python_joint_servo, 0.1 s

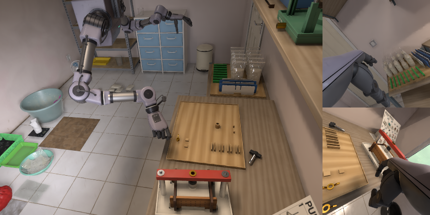R joints -23 47 109 5 -75 83, 353 -552 122, -1 -1 -100, 48 -88 0, 21, tips 15 21 109, 23 71 110, 5 44 74, -11 40 66, -27 37 59. L joints -8 51 132 19 -57 39, 499 380 347, 43 0 -90, -90 0 -43, 96, tips 15 12 123, 26 -105 124, 5 -106 125, -16 -106 122, -40 -102 103. Torso joints 558. Base. Camera 442 -1296 872, -9 79 -61, 100 4 -8
right.servo_j([-0.397, 0.813, 1.907, 0.092, -1.301, 1.449])
right.gripper.move(0.021)
right.move_thumb(0.015, 0.021, 0.109)
right.move_index(0.023, 0.071, 0.110)
right.move_middle(0.005, 0.044, 0.074)
right.move_ring(-0.011, 0.040, 0.066)
right.move_little(-0.027, 0.037, 0.059)
left.servo_j([-0.132, 0.891, 2.311, 0.326, -0.994, 0.673])
left.gripper.move(0.096)
left.move_thumb(0.015, 0.012, 0.123)
left.move_index(0.026, -0.105, 0.124)
left.move_middle(0.005, -0.106, 0.125)
left.move_ring(-0.016, -0.106, 0.122)
left.move_little(-0.040, -0.102, 0.103)
torso.move(0.558)
base.move(0.000, 0.000, 0.000)

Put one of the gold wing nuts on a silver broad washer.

right.servo_j([-0.376, 0.611, 1.937, -0.056, -1.273, 1.271])
right.move_middle(0.005, 0.044, 0.073)
left.servo_j([-0.132, 0.889, 2.310, 0.327, -0.993, 0.672])
